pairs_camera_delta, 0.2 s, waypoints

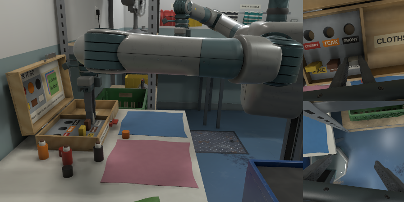R 143 -196 1286, -1 95 31, 28 -29 92, 128. L -233 61 991, -1 95 31, 4 -31 95, 29. Base. Camera 426, 1 -95 -31

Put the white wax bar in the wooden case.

R: position x=+0 y=+0 z=+0 rotation rx=+0.1 ry=+0.0 rz=+0.0 | L: position x=+0 y=+0 z=+0 grip=+15 | base forward=+0 left=+0 turn_left=+0.0
